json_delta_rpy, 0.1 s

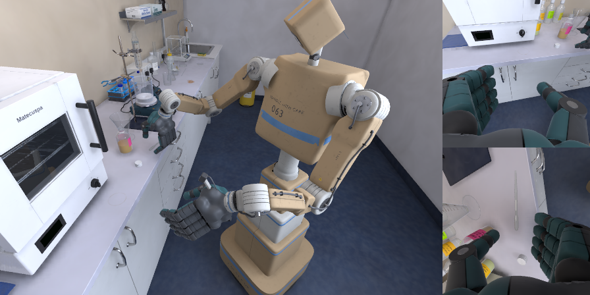R 495 -485 67, 24 -35 -91, -43 80 -42, 75, tips 0 -52 180, 43 49 183, 14 49 183, -14 49 183, -43 49 183. L 619 17 119, 50 -71 -50, -82 -57 0, 92, tips 0 61 180, 43 -57 184, 14 -57 184, -14 -57 184, -43 -57 184. Camera 846 474 726, -52 -63 -58, -79 62 4

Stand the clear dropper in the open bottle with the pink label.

{"right": {"position": {"x": -1.1, "y": 0.6, "z": -0.2}, "rotation": {"roll": -0.3, "pitch": 0.2, "yaw": 0.1}}}
